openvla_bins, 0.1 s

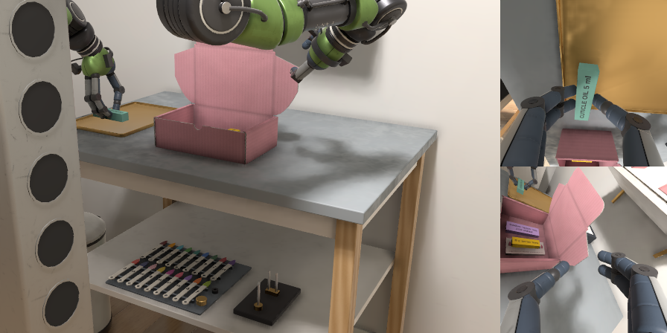R 109 -218 1190, -30 2 95, 56 -80 20, 41, tips 0 -30 145, 12 29 147, -12 29 147. L -343 -138 1432, 19 96 22, 49 -29 82, 19, tips 0 19 145, 12 -17 147, -12 -17 147. Base. Camera 1170, 2 -94 -34

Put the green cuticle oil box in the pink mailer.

128 128 128 128 128 128 84 128 128 128 128 128 128 128 128 128 144 124 121 126 130 126 10 128 128 128 128 128 128 128 128 128 128 128 128
